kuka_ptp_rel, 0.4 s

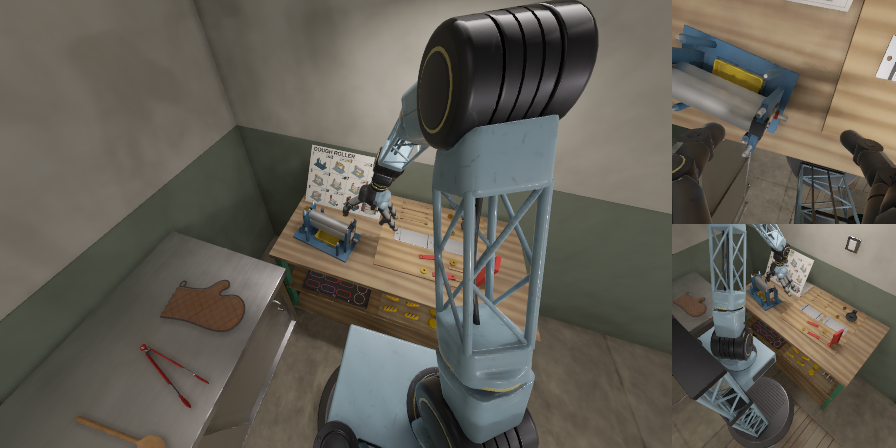R joints -34 30 -14 113 27 38 84, 610 295 1076, 0 16 -99, 11 -98 -16, 129, tips 0 -78 176, 30 124 157, 0 74 178, -30 124 157. Torso joints 631. Base. Head 17 52. Camera 13 248 1775, 59 17 -79, 29 -96 1

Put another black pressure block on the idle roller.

PTP_REL {A1 12.69, A2 5.42, A3 5.31, A4 -8.98, A5 -10.94, A6 8.90, A7 -33.46}
GRIP(103.0)
SET_thumb({thumb_x 0.0, thumb_y 7.5, thumb_z 0.7})
SET_middle({middle_x 0.0, middle_y -13.9, middle_z 0.4})
